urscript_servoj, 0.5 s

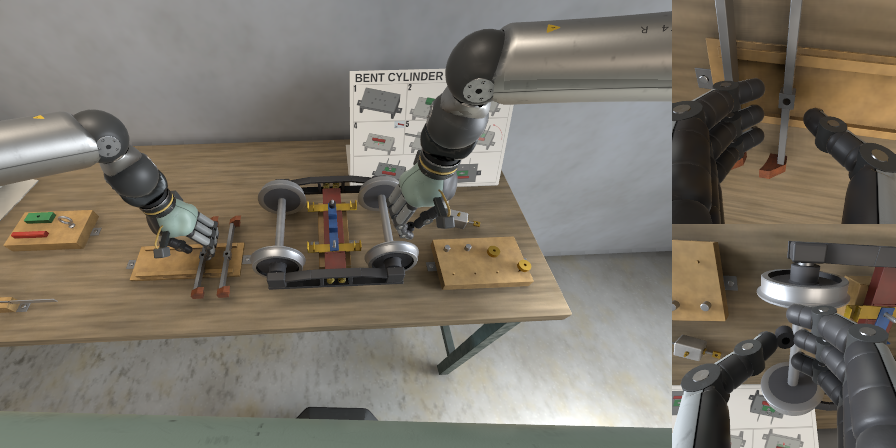R joints 110 33 -114 111 -69 12 66, 492 -136 181, -1 6 -100, -19 98 6, 12, tips 0 -14 144, 23 11 146, 0 15 147, -23 12 145. L joints 92 58 -112 101 -65 2 47, 500 321 63, 1 -12 -99, -7 99 -12, 32, tips 0 25 145, 23 -24 146, 0 -24 147, -23 -24 146. Torso joints 810. Base. Head 1 54. Camera 129 3 677, 58 1 -81, 2 -100 0
servoj([1.9200, 0.5712, -1.9846, 1.9348, -1.2059, 0.2112, 1.1491]) # right
rq_move(231) # right
set_thumb([0.000, -0.014, 0.144]) # right
set_index([0.023, 0.011, 0.146]) # right
set_middle([0.000, 0.015, 0.147]) # right
set_ring([-0.023, 0.012, 0.145]) # right
servoj([1.6073, 1.0075, -1.9535, 1.7665, -1.1357, 0.0309, 0.8162]) # left
rq_move(190) # left
set_thumb([0.000, 0.025, 0.145]) # left
set_index([0.023, -0.024, 0.146]) # left
set_middle([0.000, -0.024, 0.147]) # left
set_ring([-0.023, -0.024, 0.146]) # left
set_torso([0.810])
set_base([0.000, 0.000, 0.0000])
set_head([0.0217, 0.9436])

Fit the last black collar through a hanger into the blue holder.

servoj([1.8531, 0.2218, -1.9242, 1.7307, -1.1856, 0.2446, 1.1989]) # right
rq_move(255) # right
set_thumb([0.000, -0.012, 0.143]) # right
set_index([0.023, 0.012, 0.146]) # right
set_middle([0.000, 0.011, 0.146]) # right
set_ring([-0.023, 0.013, 0.145]) # right
servoj([1.6067, 1.0076, -1.9536, 1.7674, -1.1350, 0.0302, 0.8166]) # left
set_base([0.000, 0.000, 0.0001])
set_head([0.0230, 0.9429])
